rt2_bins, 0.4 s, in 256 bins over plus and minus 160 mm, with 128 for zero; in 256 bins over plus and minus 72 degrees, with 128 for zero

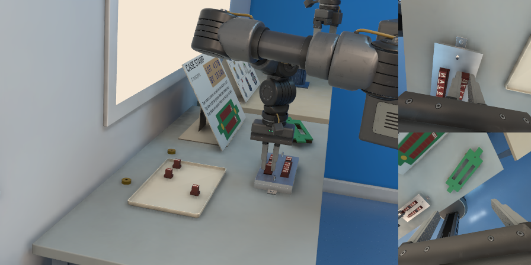R 466 -342 332, 0 0 -100, 0 -100 0, 110. L 383 104 52, 0 -1 -100, 93 38 0, 15. Camera -222 1287 561, 55 -77 -31, -80 -60 7

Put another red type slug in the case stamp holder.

0 128 128 128 128 128 128 0 129 126 122 128 128 128 232
